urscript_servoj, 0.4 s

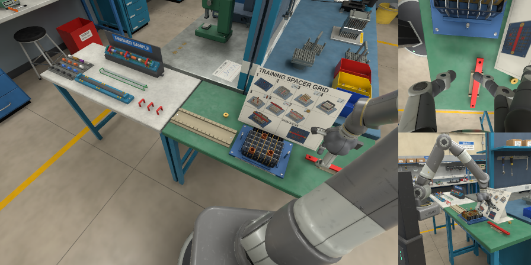R joints 56 26 18 116 -24 47 -21, 428 -310 124, 1 0 -100, 93 -38 1, 38, tips 0 -32 176, 30 125 157, 0 29 178, -30 122 159. Torso joints 816. Base. Camera 12 163 815, 58 5 -81, 9 -100 0
servoj([0.9687, 0.4468, 0.3109, 2.0164, -0.4109, 0.8137, -0.3586])
rq_move(192)
set_thumb([0.000, -0.032, 0.176])
set_index([0.030, 0.125, 0.157])
set_middle([0.000, 0.029, 0.178])
set_ring([-0.030, 0.122, 0.159])
set_torso([0.816])
set_base([0.000, 0.000, 0.0000])

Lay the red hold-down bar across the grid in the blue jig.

servoj([1.0386, 0.5789, 0.2757, 1.8043, -0.4304, 0.8840, -0.5168])
set_thumb([0.000, -0.031, 0.176])
set_ring([-0.030, 0.125, 0.157])
set_base([0.000, 0.000, 0.0003])
